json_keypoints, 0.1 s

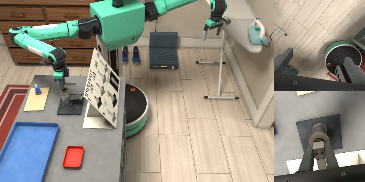R 382 -512 170, -3 -4 -100, -87 49 0, 22. L 510 468 266, 0 0 -100, 0 -100 0, 110. Base. Camera 1519 -688 1187, -61 36 -70, 50 87 1
{"right": {"points": [385.1, -507.4, 289.8, 400.0, -522.8, 169.9, 363.4, -502.0, 170.1]}, "left": {"points": [510.2, 468.0, 386.2, 510.3, 403.3, 266.1, 510.1, 533.3, 266.4]}, "base": [0.0, 0.0, 0.000]}

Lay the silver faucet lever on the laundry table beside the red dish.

{"right": {"points": [386.5, -514.2, 305.2, 392.2, -525.1, 185.4, 373.8, -514.6, 185.4]}, "left": {"points": [510.2, 468.2, 386.2, 510.2, 403.4, 266.0, 510.0, 533.4, 266.3]}}
